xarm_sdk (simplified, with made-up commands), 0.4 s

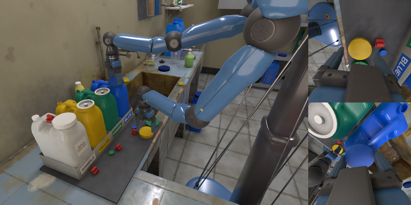R 696 -49 628, 1 0 -100, 84 -54 1, 85. L 489 10 390, 0 0 -100, 98 -18 0, 94. Base. Camera 148 698 1039, 32 -78 -53, -93 -38 -1
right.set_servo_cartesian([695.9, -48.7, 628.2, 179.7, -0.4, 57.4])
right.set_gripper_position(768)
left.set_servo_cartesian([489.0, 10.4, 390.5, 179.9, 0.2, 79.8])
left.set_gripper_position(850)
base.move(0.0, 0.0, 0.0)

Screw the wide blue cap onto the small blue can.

right.set_servo_cartesian([698.2, -49.8, 623.3, 180.1, -0.1, 4.7])
right.set_gripper_position(681)
left.set_servo_cartesian([489.6, 5.3, 379.4, 180.1, -0.2, 80.2])
base.move(-0.2, 0.0, 0.0)
